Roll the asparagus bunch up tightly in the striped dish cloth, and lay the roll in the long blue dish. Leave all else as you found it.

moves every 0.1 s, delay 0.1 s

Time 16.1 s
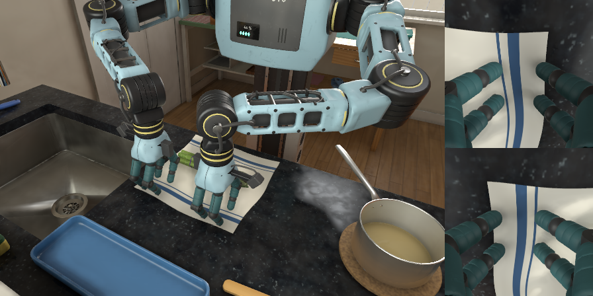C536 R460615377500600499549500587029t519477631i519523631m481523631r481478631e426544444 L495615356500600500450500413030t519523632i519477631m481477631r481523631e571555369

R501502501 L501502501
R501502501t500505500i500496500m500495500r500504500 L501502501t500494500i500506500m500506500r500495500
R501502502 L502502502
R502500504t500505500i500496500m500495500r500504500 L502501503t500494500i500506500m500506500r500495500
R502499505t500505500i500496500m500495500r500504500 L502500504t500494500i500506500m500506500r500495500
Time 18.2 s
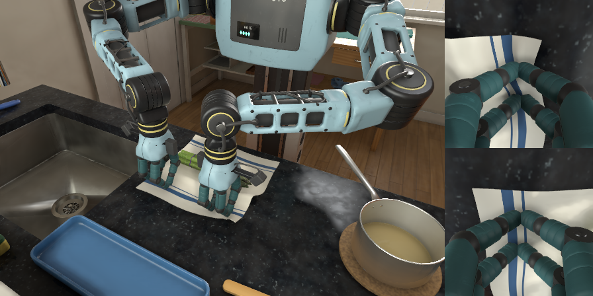C536 R462616380500600499549500587000t519496631i519508631m481505631r481492631e426544445 L497616359500600500450500413000t519504631i519495632m481498632r481507632e573556369

R499494498501500500500t500488500i500509500m500511500r500491500 L495502492r500456460
R498495497t500483500i500514500m500517500r500486500 L495502491
R498497496t500485500r500487500 L496501493
R498499496m500510500r500492500 L498497495
R498500496 L500493498t500470477i500545457m500543458r500457461
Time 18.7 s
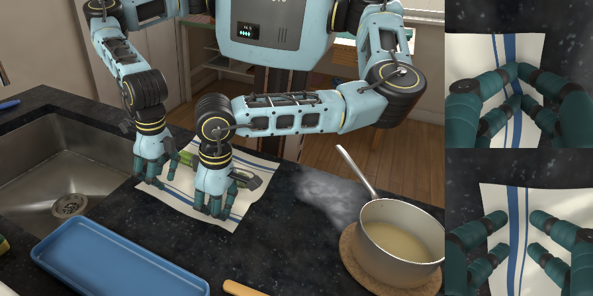C536 R461614379500600500549500587023t519480631i519519631m481518631r481481631e426543445 L495616355501600500450501413000t519504631i519495632m481498632r481507631e570556369

R498500497m500502500 L502492501t500480485i500534472m500532472r500467474
R499501498 L503494505t500501497i500507492m500505493r500492493
R500502500 L504498506t500517500i500485498m500482499r500514499
R500503500 L504501506t500518501i500482500m500480500r500516500
R500503501 L503504504500501500500t500514502i500483502
